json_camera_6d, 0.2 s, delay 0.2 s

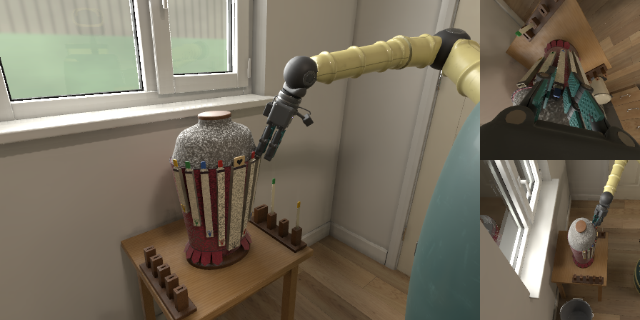R 76 -28 844, -35 84 41, -33 30 -90, 25. Base. Camera 627, 0 -94 -35
{"arm": {"position": [0.076, -0.028, 0.844], "rotation": [0.879, 0.444, -0.174, -0.329, 0.298, -0.896], "gripper": 0.025}, "base": [0.000, 0.000, 0.000]}

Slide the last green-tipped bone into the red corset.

{"arm": {"position": [0.081, -0.045, 0.836], "rotation": [0.879, 0.443, -0.176, -0.329, 0.298, -0.896], "gripper": 0.021}, "base": [0.000, 0.000, 0.000]}
